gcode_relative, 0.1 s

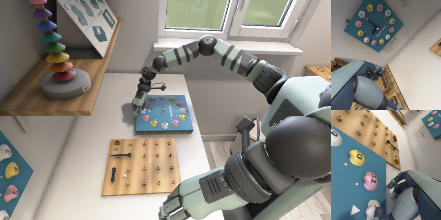R 568 -366 43, 0 -2 -100, 62 79 -1, 27, tips 11 13 90, 13 68 91, 5 36 62, -8 34 56. L 524 197 335, 0 0 -100, -100 0 0, 81, tips 13 10 103, 18 -89 104, 3 -89 105, -11 -90 102. Base. Camera 615 303 672, -19 -72 -67, -98 19 7

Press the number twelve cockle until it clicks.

T1 G91 G1 X4.8 Y0.8 Z10.6 A0.0 B0.0 C0.0 S21.4
T1 M100 (thumb) 0.2 2.9 -0.8
T1 M100 (index) 0.0 -4.0 0.0
T2 G91 G1 X1.0 Y-0.7 Z-0.4
